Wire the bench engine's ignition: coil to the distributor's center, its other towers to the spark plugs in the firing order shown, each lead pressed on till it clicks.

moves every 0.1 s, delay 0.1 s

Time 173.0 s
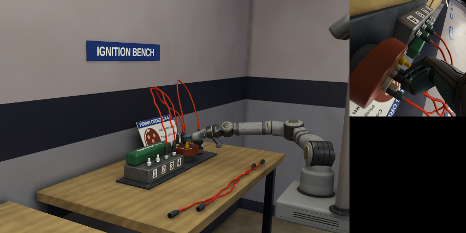C509 R516607736431529567430499429011t509528603i518551606m502551606e639585699

hold
R501503504
R500495501
R500494501
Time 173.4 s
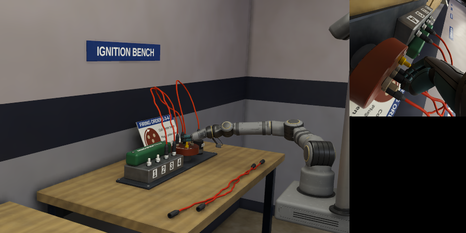C509 R516607736431529567430499429011t510528603i518551606m502551606e639584699

hold
hold
hold
R502499501t501517494i498487495m501493497
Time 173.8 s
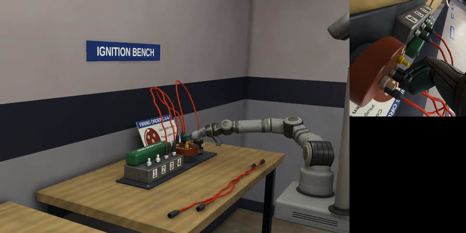C509 R516606736432531567430500429011t513527604i519551606m503551606e639582699

R502500501t499500500i499500500m500500501
Rt500499500i500501500m500501500
Rt500499500i501501500m499501500
Rt500499499i501501499m500502499
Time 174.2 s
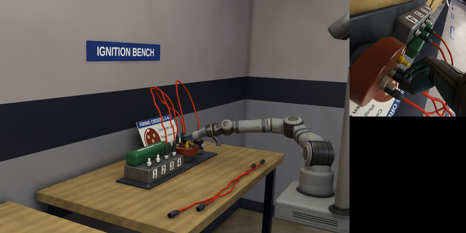C509 R516606736432531567430500429015t513525604i518553606m503553607e639581699

R501498499t500498499i500502499m500502499
R506491488t500492500i500508499m500509499
R513483477498501500500t500487501i499514499m500514499
R521482472492502498500i499511500m500511499
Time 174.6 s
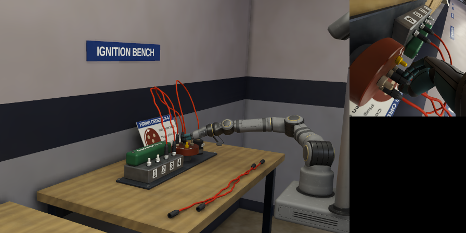C509 R517604734432531567430500429026t513521604i519559605m503559606e640580698

R527488476485504497500
R534498485480506496500i500501500
R539505493478507496500
R544511500478508495500
